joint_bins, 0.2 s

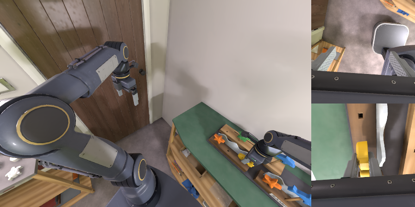R joints -6 34 -6 97 -21 51 -59, 487 -220 72, 0 0 -100, 96 -29 0, 20. L joints 31 -14 7 93 -17 93 -26, 270 411 334, 0 0 -100, 0 -100 0, 110. Torso joints 530. Base. Camera 37 51 687, 57 44 -70, 61 -79 0

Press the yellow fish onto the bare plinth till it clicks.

128 129 128 128 128 127 128 0 128 128 128 128 128 128 128 255 128 128 128 128
